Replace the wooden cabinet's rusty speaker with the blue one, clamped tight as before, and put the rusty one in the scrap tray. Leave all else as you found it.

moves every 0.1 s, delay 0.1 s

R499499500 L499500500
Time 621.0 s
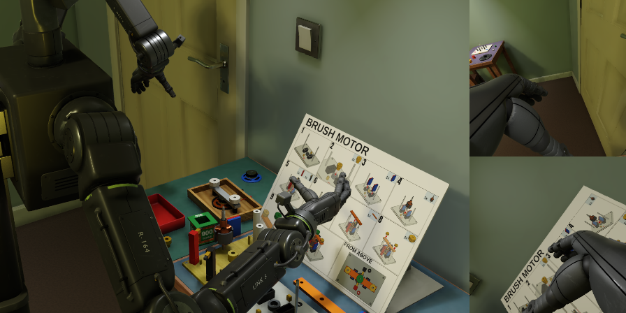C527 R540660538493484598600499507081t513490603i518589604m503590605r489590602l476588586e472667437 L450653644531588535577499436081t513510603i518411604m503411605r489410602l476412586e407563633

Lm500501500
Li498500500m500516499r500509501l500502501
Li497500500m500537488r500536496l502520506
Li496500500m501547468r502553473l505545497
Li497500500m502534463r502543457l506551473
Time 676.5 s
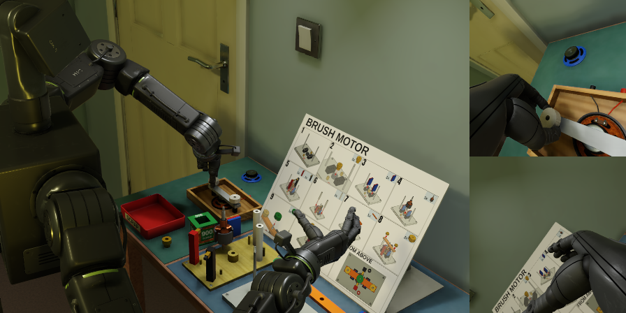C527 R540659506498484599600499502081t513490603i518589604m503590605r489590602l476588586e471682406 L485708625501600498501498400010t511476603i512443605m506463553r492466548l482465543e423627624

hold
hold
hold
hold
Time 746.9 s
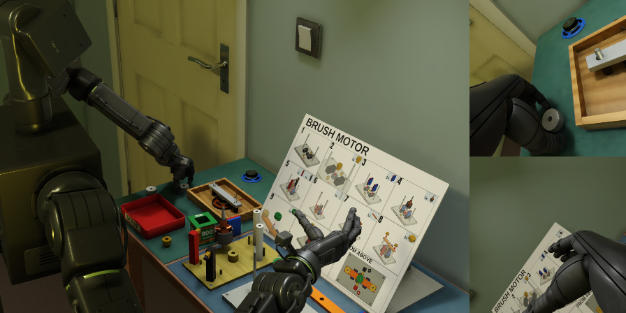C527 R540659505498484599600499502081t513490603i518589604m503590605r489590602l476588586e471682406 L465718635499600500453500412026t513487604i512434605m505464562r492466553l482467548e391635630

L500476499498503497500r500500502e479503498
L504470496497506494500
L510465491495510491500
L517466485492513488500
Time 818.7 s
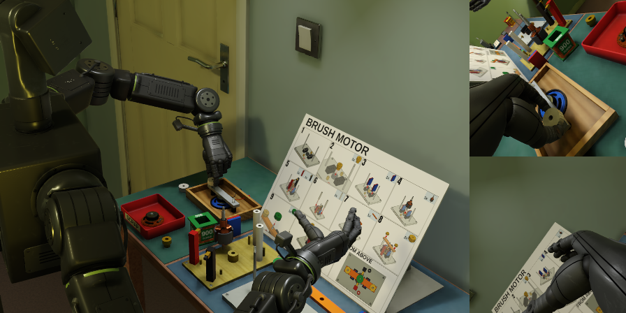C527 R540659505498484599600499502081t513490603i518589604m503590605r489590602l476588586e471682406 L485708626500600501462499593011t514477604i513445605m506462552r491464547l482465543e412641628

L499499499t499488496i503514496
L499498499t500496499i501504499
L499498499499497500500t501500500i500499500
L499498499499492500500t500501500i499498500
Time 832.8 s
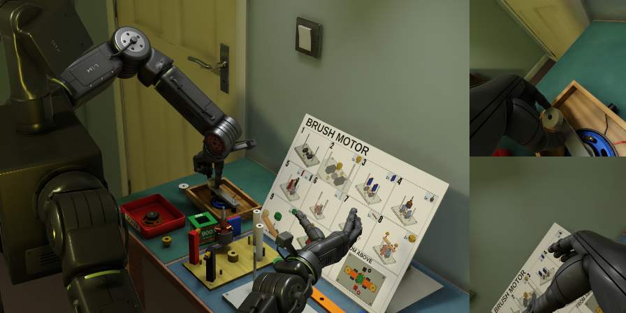C527 R540660505498484599600500502081t513490603i518589604m503590605r489590602l476588586e471682406 L485708625501600500545500411022t513484604i513437605m505464562r492466555l482467550e435619617

hold
hold
Lt500496500i500503500
L499500501500501501500t500495500i500509500
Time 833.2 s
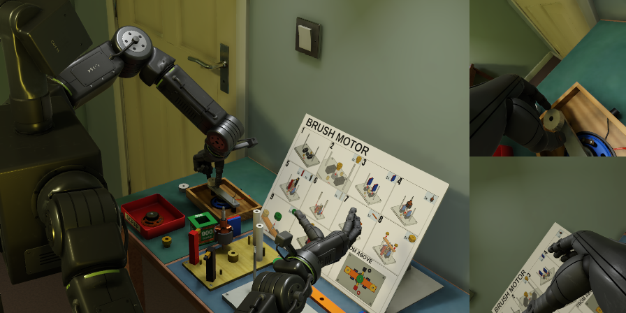C527 R540659505498484599600499502081t513490603i518589604m503590605r489590602l476588586e471682406 L485708625500600501548500412022t513484604i513437605m505464562r492466555l482467550e436619616

Li500504500
L499500501500502500500t500496500i500504500
L499500500500504500500t500497500i500504500
L499500500500510500500t500496500
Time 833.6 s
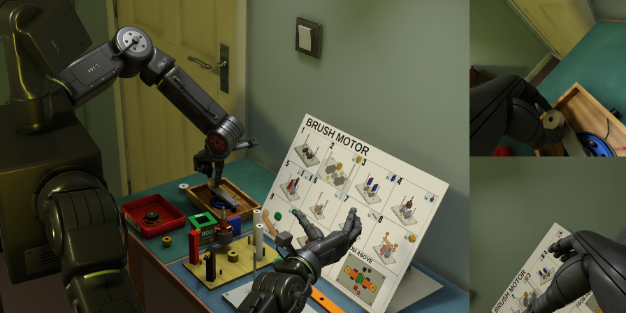C527 R540659505498484599600499502081t513490603i518589604m503590605r489590602l476588586e471682406 L485708626500600501547501411014t513479604i513443605m505464562r492466555l482467550e437619616

L499500500499524500500t500497499i500503499
L499501500499540500500t500489497i501510497m500500498r500500498l500500498
L499501499499554500500t501483494i503516494m500500497l501500498e461503522
L499502499499562500500t501482494i503517494r500500497e445518530
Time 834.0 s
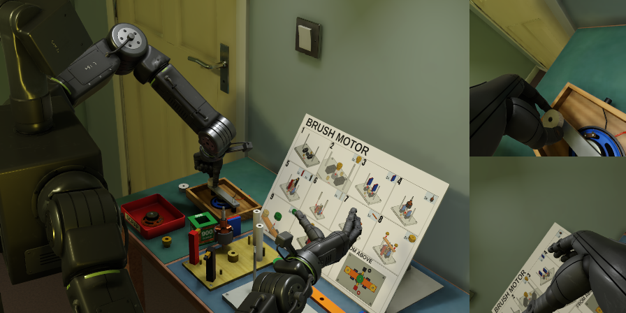C527 R540659505498484599600499502081t513490603i518589604m503590605r489590602l476588586e471682406 L485708626500600500520500402011t513478604i513445605m505463561r492466554l482467549e433618617

L499501499499565500500t501482494i503517494m500500497l501499498e432532533
L499501499500566499500t501483495i502518494r500500498e426539529
L499501500500566499500m500500497r500500498l500500498e426541522
L499501500500567499500r500500498l500500498e436534513
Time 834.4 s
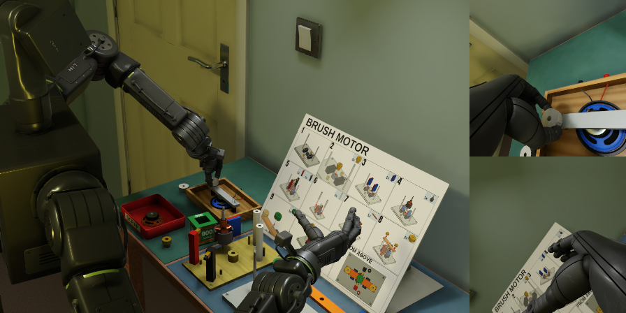C527 R540659505498484599600499502081t513490603i518589604m503590605r489590602l476588586e471682406 L485708625499600499451498413010t512476604i513444605m505463558r492466552l483466547e415625627

L498501501500567499500
L498501501500566499500t503484495m500500498r500500498l500500498e463511503
L499501501500562498500
L499501501499557498500e491505500
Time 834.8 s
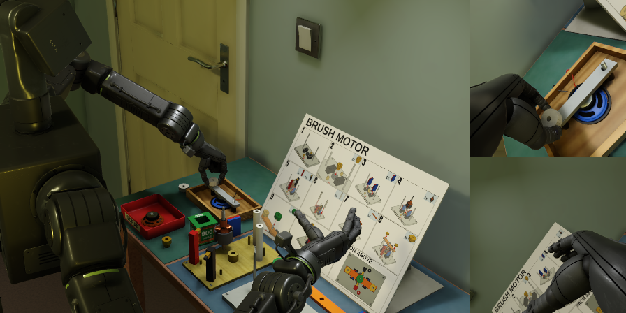C527 R540659505498484599600499502081t513490603i518589604m503590605r489590602l476588586e471682406 L485708625497600500408497460010t512476604i512444605m505463556r492466550l482466545e397632630

L500501502499553498500m500499498r499499499l500499499e500510500
Re501503500 L500501501499552498500e505520500
L501501501499555498500
L500501500498560499500
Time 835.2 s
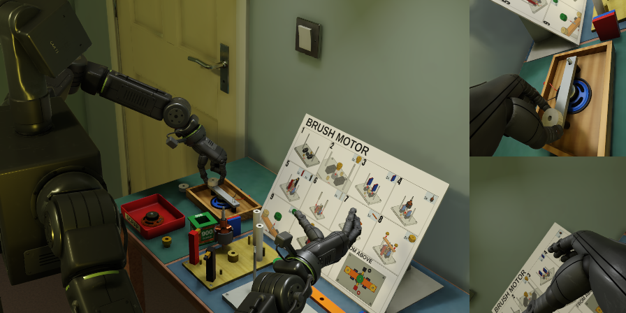C527 R540659505498484599600499502081t513490603i518589604m503590605r489590602l476588586e471682406 L485708626498600501402498521010t514476604i512444605m506463553r491465548l482466543e395635630

L500501499498564499500r500499499l500499499
L500501499497566499500
L500500499497554499500t498484495r500499499e545508492
L500500499497535500500
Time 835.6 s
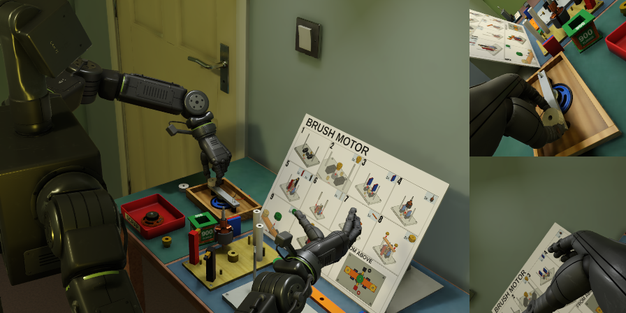C527 R540659505498484599600499502081t513490603i518589604m503590605r489590602l476588586e471683406 L485708626499600502443498582010t515476604i512444605m506462553r491464547l482465543e404641629

hold
hold
L500501499
L500501499500500500500
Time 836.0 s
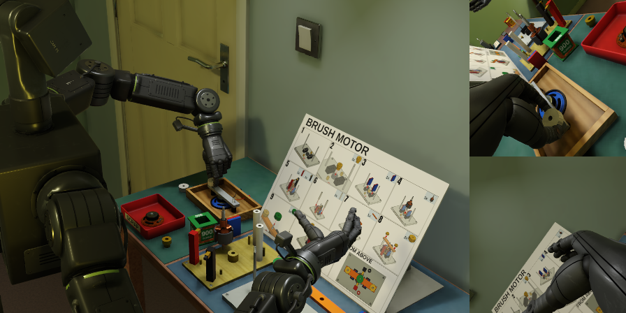C527 R540659505498484599600499502081t513490603i518589604m503590605r489590602l476588586e471682406 L485708626500600500463500593010t514476604i513445605m506462553r491464547l482464542e412642628

hold
hold
L499499499t498488496i502513496
L499498499t500496499i501504499
L499498500500497500500t500501500i500499500
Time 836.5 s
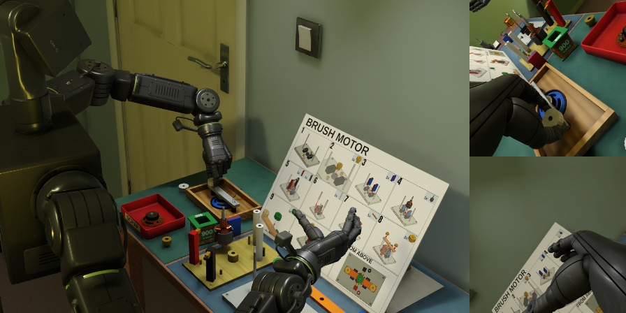C527 R540659505498484599600499502081t513490603i518589604m503590605r489590602l476588586e471682406 L485708626500600501463499593011t514477604i513445605m506462553r491464547l482464542e412642628

L499498500500492500500t500501500i500499500
L499499499500478500500t500502500i500498500
L499499499500462500500t500502500i500498500
L499499500500446500500t500505500i500495500m500500502r500500501l500500501
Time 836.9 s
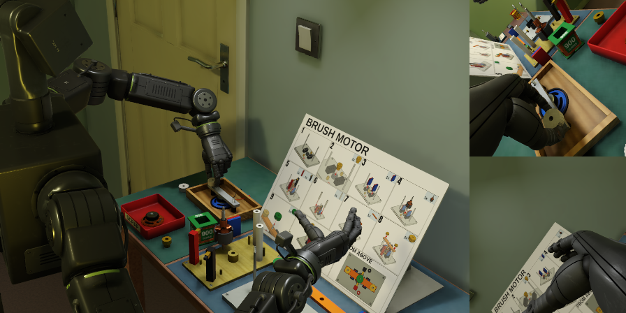C527 R540659505498484599600499502081t513490603i518589604m503590605r489590602l476588586e471682406 L485708626499600501451499587015t514479604i513442605m506462553r491464547l482464542e410641628

L498499500500436500500t499505500m500500505r500500503l500501503e458485505
L499498499500435499500m500502506r500501503l501502505
L499498497500440498500m500501506r500502505l500501503
L500498496500444497500m500500504r500500503l501502503
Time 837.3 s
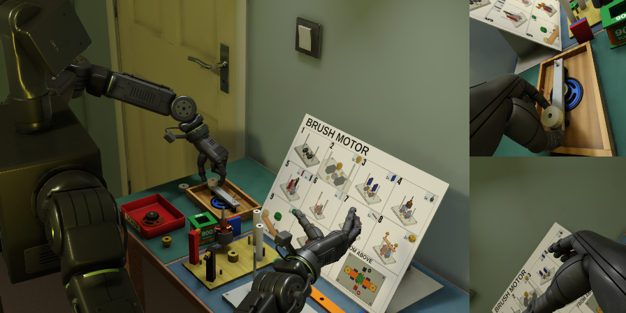C527 R540659505498484599600499502081t513490603i518589604m503590605r489590602l476588586e471682406 L484708626497600502407497537021t513484604i513438605m506464558r492465550l482466546e397638630

L500498496499445497500m500499503r500499503l501501503
L501498498500444497500i500499500r500500502
L501497500501439497500
L502497501501433498500l500500501
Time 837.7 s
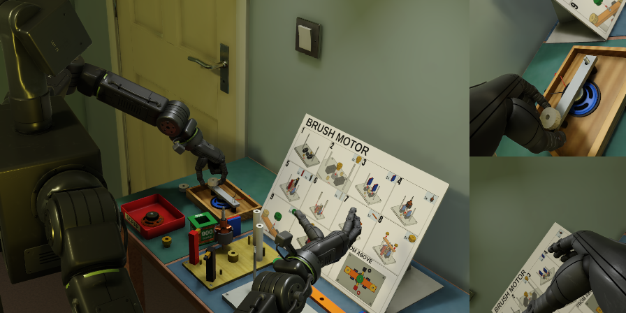C527 R540659505498484599600499502081t513490603i518589604m503590605r489590602l476588586e471682406 L484709625497600500403497478022t513485604i513437605m506463562r492465554l482467549e393635630

L502497501502428498500r500501501e537508498
L502498501502426498500e552501495
Re501500500 L501499499502425499500e566485490
L500499499502425500500e581458479
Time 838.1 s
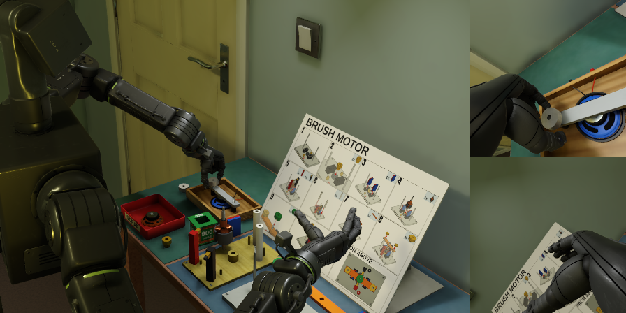C527 R540659505498484599600499502081t513490603i518589604m503590605r489590602l476588586e471682406 L484708625499600498438498422022t513485604i513437605m506463562r492466555l482467550e402638630

L499498500502425501500e588444467
L498495503503424501500e584446458
L498493504504437501500e563462462
L499493503503460501500e538479474
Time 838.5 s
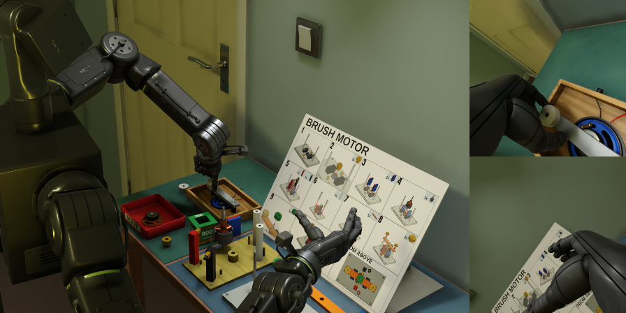C527 R540660505498484599600500502081t513490603i518589604m503590605r489590602l476588586e471682406 L485709625500600498524498403022t513485604i513436605m506463562r492466555l482467550e427624622

hold
hold
L499499501500498500500
L499499500500499500500
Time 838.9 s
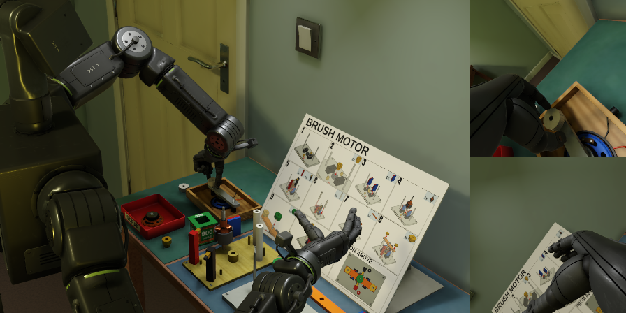C527 R540659505498484599600499502081t513490603i518589604m503590605r489590602l476588586e471682406 L485708625500600500547500412022t513485604i513436605m506463562r492466555l482467550e436619616

hold
Lt499497500i500502500
L499500500t499496500i500508500
L499500501t500496500i500507500
L499500501500501500500t500496500i500504500
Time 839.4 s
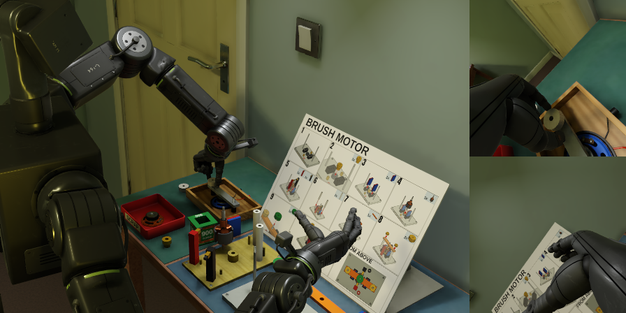C527 R540659505498484599600499502081t513490603i518589604m503590605r489590602l476588586e471682406 L485708625500600500548500412019t512482604i513439605m506463562r492466555l482467550e436619616

L499500500500502500500i500504500
L499500500500505500500t500497500i500499500
L499500500500511500500t500497500
L499500500500526500500t500501500i500501500
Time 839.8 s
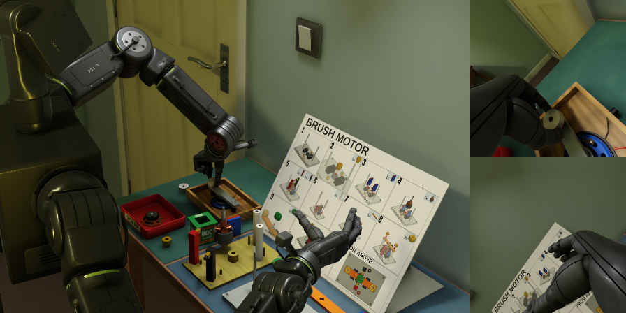C527 R540659505498484599600499502081t513490603i518589604m503590605r489590602l476588586e471682406 L485708625500600500547500411014t513479604i512443605m506463562r492466555l482467550e436619616

L499501500500542500500t500494498i501509498m500500499l500500499
L498501499499555500500t501486496i502516495m500500497r500500498l500500498e461504522
L498501499499562500500t501481495i503519494l501500498e444519530
L499501499499565500500m500500497r500500497l501500498e431534533
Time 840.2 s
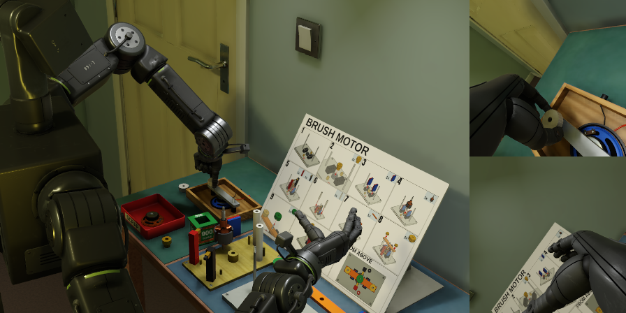C527 R540659505498484599600499502081t513490603i518589604m503590605r489590602l476588586e471682406 L485708626500600500518500402012t513478604i513444605m506463561r492466555l482467550e430618619

L499501499500566499500t501484495m500500497l501500498e427541528
L499501500500566499500r500500498e426541521
L499501501500566499500m500500497r500500498l500500498e435533513
L498501501500567499500r500500498
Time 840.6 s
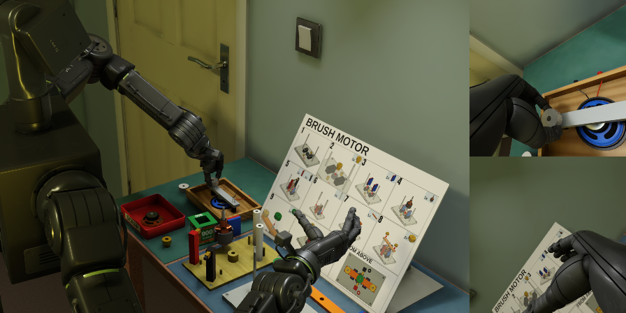C527 R540659505498484599600499502081t513490603i518589604m503590605r489590602l476588586e471682406 L485708625499600499449498414010t513476604i512444605m506463557r492466552l483467547e408628629

L498501501500566499500e465509502
L499501501500562498500m500500498r500499498l500499498
L499501501499557498500e493504500
Re501501501 L500501502499553498500e500512500
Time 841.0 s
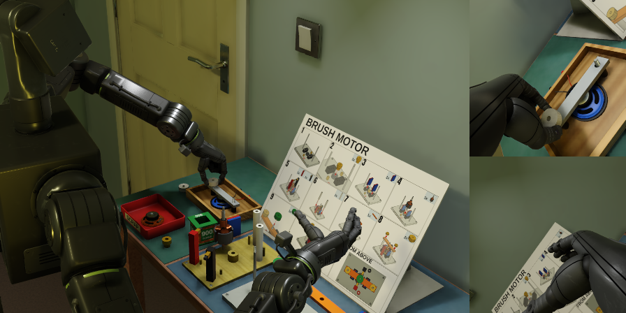C527 R540659505498484599600499502081t513490603i518589604m503590605r489590602l476588586e471682406 L485709625497600500402497479010t512476604i512444605m506463555r492466550l482467545e395633630

L500501501499552498500
L501501501499555499500m500499499r500499499l500499499
L501501500498560499500
L501501500497564499500
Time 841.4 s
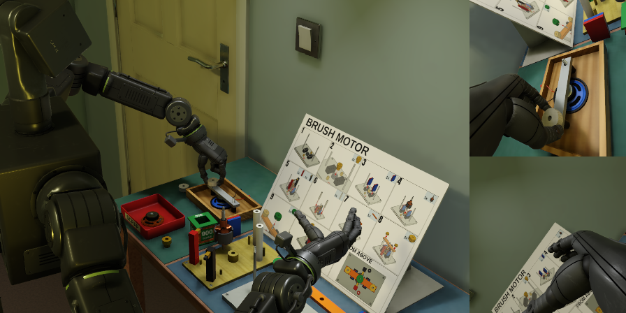C527 R540659505498484599600499502081t513490603i518589604m503590605r489590602l476588586e471682406 L485709626498600502407497537010t514476604i513444605m506463553r492465548l482466543e396637630

L500501499497566499500
L500500499497552499500t498485495r499499499
L500500499498533499500e530505494
hold
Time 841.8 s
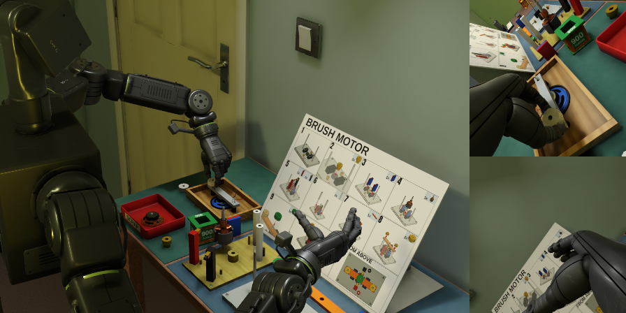C527 R540659505498484599600499502081t513490603i518589604m503590605r489590602l476588586e471682406 L485709626499600502445498584011t515476604i513444605m506462553r492465548l482465543e408642628

hold
hold
hold
L500499499t499490497i502512496
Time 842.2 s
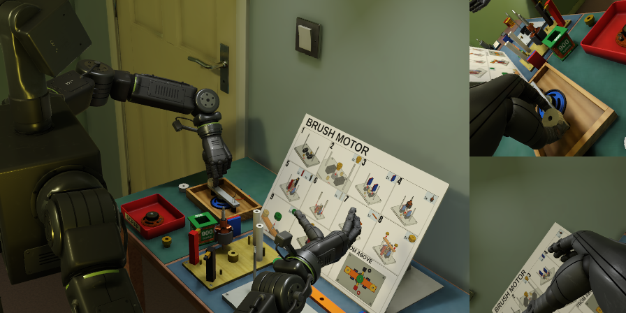C527 R540659505498484599600499502081t513490603i518589604m503590605r489590602l476588586e471682406 L485708626500600501463500593011t514477604i513445605m506462553r491464547l482465543e412642628

L499498499500499501500t500498499i501503499
L499498500500496501500t500501500i500499500
L499498500500492500500t500501500i500498500
L499498499500478500500t500501500i500498500
L499499499500462500500t500502500i500498500
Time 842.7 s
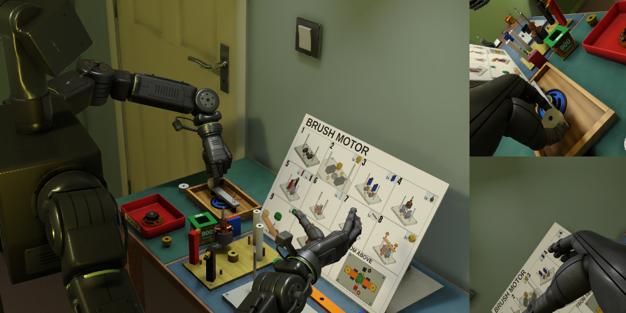C527 R540659505498484599600499502081t513490603i518589604m503590605r489590602l476588586e471682406 L485708626500600501460499592014t514479604i513442605m506462553r491464547l482465543e411642628

L498499500500446500500t500505500i500496500m500501502r500500501l500500501e459489506
L498499500500436499500t499504500i500496500m500501505r501503503l501502502
L499499499500435498500t499503500r500502505l500502504
L499499497500440498500m500500505r500501503l500501503
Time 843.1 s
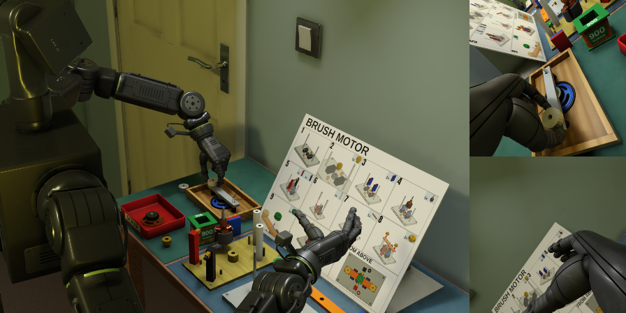C527 R540659505498484599600499502081t513490603i518589604m503590605r489590602l476588586e471682406 L485708626498600502421497561019t514483604i513439605m506463555r492465548l482466544e400639630

L500498496499444498500m499500505r500500502l500500502
L500497496499446498500r500500502l501500501
L501497498500445497500t499501501l501500501
L501497500501441497500r500500502l500500501
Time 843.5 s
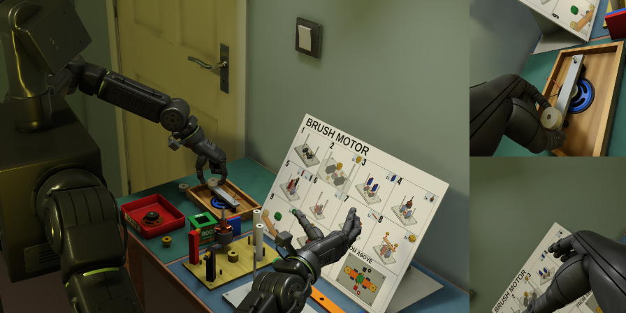C527 R540659505498484599600499502081t513490603i518589604m503590605r489590602l476588586e471682406 L484709626497600501400497508021t513484604i513438605m505463561r492466552l482467547e393635630

L502497501501435497500m500500501r500500502l500500501e523508499
L502497501502429498500l500500501
L502498501502426498500r500500502l500500501e549503496
L501499499502425499500l500500501e565489491
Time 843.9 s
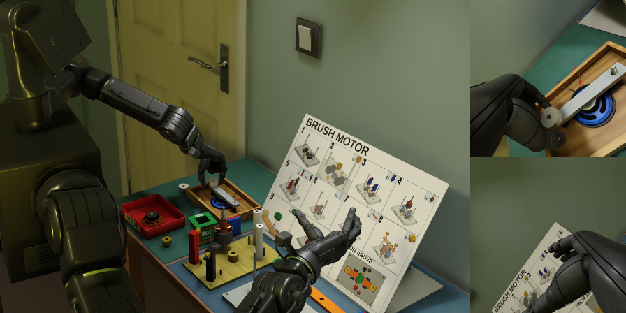C527 R540659505498484599600499502081t513490603i518589604m503590605r489590602l476588586e471682406 L484709625498600499416498446022t513485605i513437605m505463562r492466554l482467548e398637630

Re501499500 L500500498502425500500l500500501e580462481
L499498500502425501500e587445469
L498495503503424502500e585445459
L498493504503436501500e566459461
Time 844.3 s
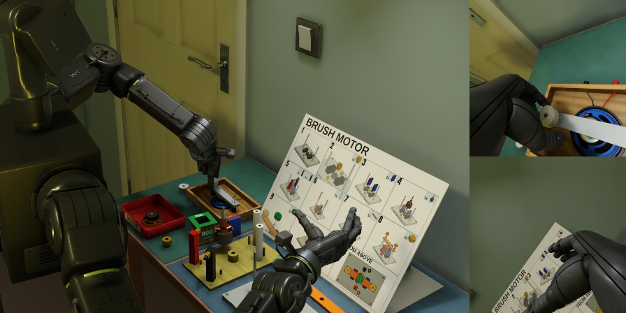C527 R540659505498484599600499501081t513490603i518589604m503590605r489590602l476588586e471682406 L485710624500600497492497400022t512485605i513437605m505463562r492466556l482467549e420630626

L499493503503458501500l501500501e541476472
L499495502502479500500
L499497501
hold
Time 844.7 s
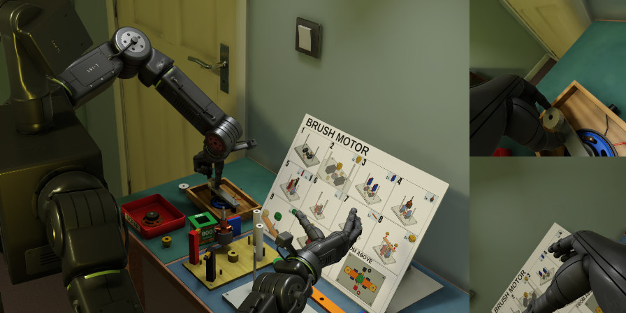C527 R540659505498484599600499502081t513490603i518589604m503590605r489590602l476588586e471682406 L485708625500600500546500411022t512485605i513437605m505463562r492466556l482467550e436619616

hold
L499500500t500496500i499502501
L499500501t500494500i499504501
L499500501500501500500i500505500
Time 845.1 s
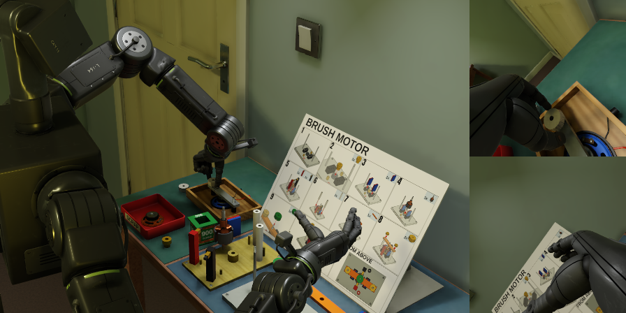C527 R540659505498484599600499502081t513490603i518589604m503590605r489590602l476588586e471682406 L485708625500600500548500412021t512484605i513437605m505463562r492466556l482467550e436619616

L499500501500502500500t500495500i500508500
L499500500500505500500t501497499i501506499
L499500500500510500500t501491497i501510497m500500498r500500498l500500498
L499500500500524500500t501484495i502516494m500500497
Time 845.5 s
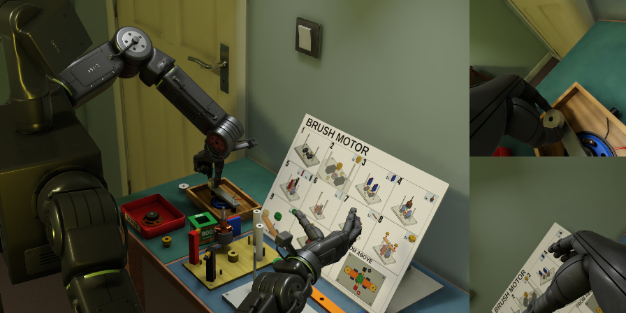C527 R540659505498484599600499502081t513490603i518589604m503590605r489590602l476588586e471682406 L485708626500600500546500411013t512479605i513443606m505463562r492466556l482467550e436619616

L499500500500540500500t502481494i503519493r500500497
L499501499499554500500i503518494m500500497l501500498e463503521
L499501499499561500500r500500498e447518529
L499502498499565500500t501482494m500500497r500500498l501500498e432533533
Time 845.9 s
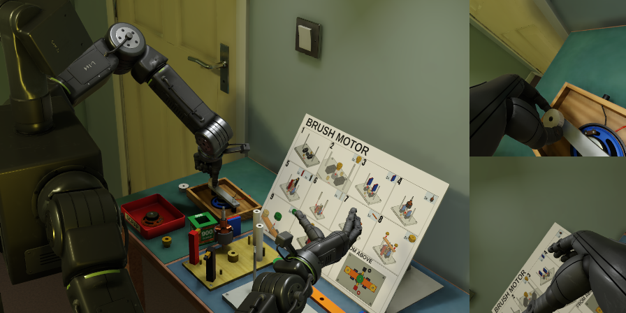C527 R540659505498484599600499502081t513490603i518589604m503590605r489590602l476588586e471682406 L485708626500600500511500401011t513477604i513445605m505463559r492466553l482467548e430618619

L499502499500566499500r500500498l500500498e426541529
L499501499500567499500e428542521
L499501500500567499500t501484495m500500498r500500498l500500498e436533513
L498501501500567499500e449521506
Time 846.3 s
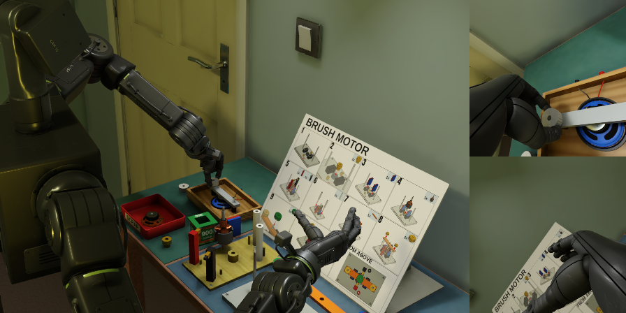C527 R540659505498484599600499502081t513490603i518589604m503590605r489590602l476588586e471682406 L485709625499600499451499413010t512476603i512444605m505463556r492467551l483467546e409628628

L498501501500566499500
L498501500500562499500t503484495m500500498r500499498l500499499e480505501
L499501501500557498500
Re500500499 L500501501499553498500e499513500
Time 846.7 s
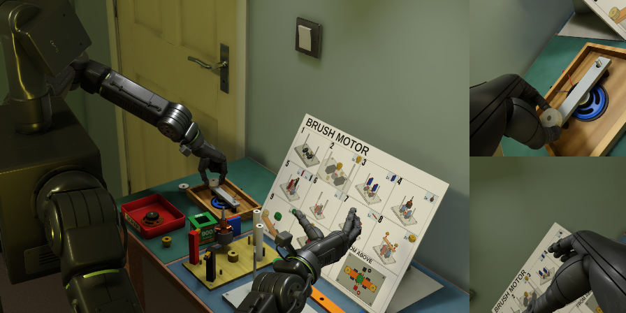C527 R540659505498484599600499502081t513490603i518589604m503590605r489590602l476588586e471682406 L485709625498600500405498469010t511476603i512444605m505463555r492467549l482467544e396632630

L500501501499552498500
L500501501498555499500
L500501500498560499500m500499499r499499499l500499499
L500501499498564499500
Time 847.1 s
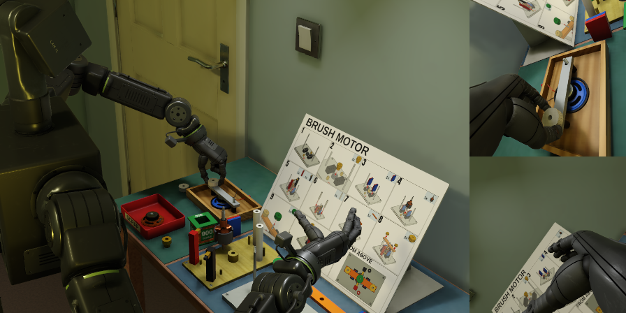C527 R540659505498484599600499502081t513490603i518589604m503590605r489590602l476588586e471682406 L485709626498600502406498535010t513476604i512444605m505463553r492466548l482466544e396637630

L500501499497566499500
L500501498497554499500
L500500498498534500500e533506494
hold
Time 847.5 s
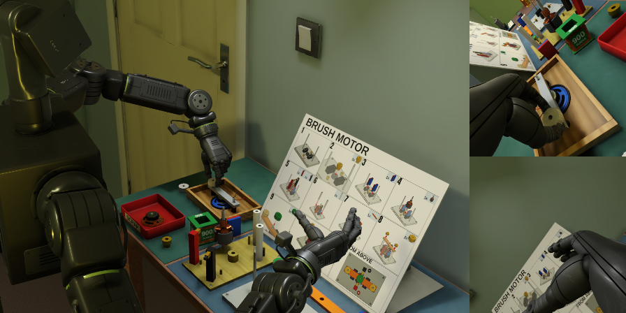C527 R540659505498484599600499502081t513490603i518589604m503590605r489590602l476588586e471682406 L485709626500600502444498583010t514476604i512444605m505462552r491465547l482465543e408642628

hold
L499501499
Lt499484495i503519493r500499500
hold
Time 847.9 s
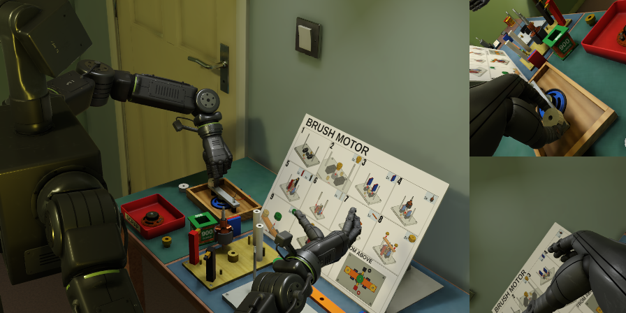C527 R540659505498484599600499502081t513490603i518589604m503590605r489590602l476588586e471682406 L485709626500600501462499593011t514476604i512444605m505462552r491465547l482465543e412642628

Lt499488497i502514496
L499499499t500496499i501504499
L499498499t501500500i500499500r500501500
L499498499499497500500t500501500i500498500
L499498499499491500500t500501500i500498500
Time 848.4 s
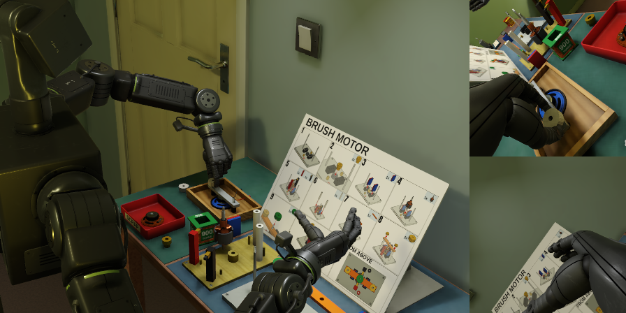C527 R540659505498484599600499502081t513490603i518589604m503590605r489590602l476588586e471682406 L485708626500600501462499593013t514478604i512443605m505462552r491465547l482465543e412642628

L499499499500476500500t500502500i500498500
L499499499500461500500t500506500i500495500m500501502r500500501l500500501
L498499499500449500500m500501506r500500503l500501503e461489506
L498499499500444499500t499504500m500502506r500499504l500502505
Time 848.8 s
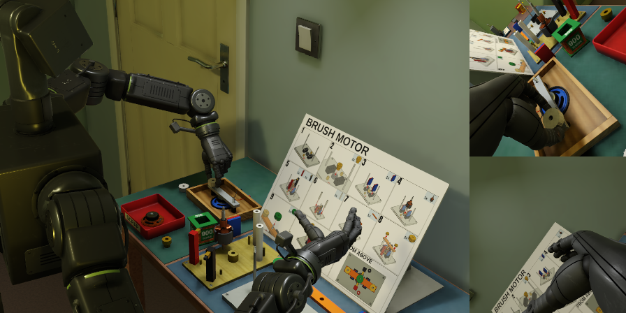C527 R540659505498484599600499502081t513490603i518589604m503590605r489590602l476588586e471682406 L485708626499600501444499583017t514480604i512440605m505462553r492465547l482465543e407641629

L498499499500443499500m500501506r500501505l500501503
L499499499500444499500m500500504r500500503
L500498497499446498500m500499503l501500501
L500498497499447498500r500500502
